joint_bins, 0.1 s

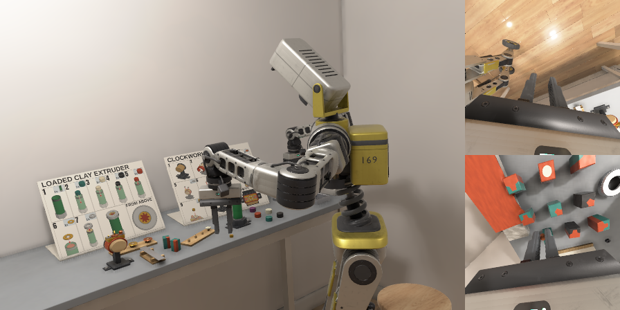R joints 102 103 -116 69 -87 75 11, 221 -691 71, 1 0 -100, 71 70 0, 11. L joints 73 80 -65 124 92 -98 -39, 341 331 193, 0 0 -100, 99 13 0, 25. Torso joints 467. Base. Camera 36 1510 645, 21 -96 -20, -98 -20 -8

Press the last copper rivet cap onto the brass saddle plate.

127 131 144 137 122 142 133 0 128 128 128 128 128 128 128 58 128 128 128 128
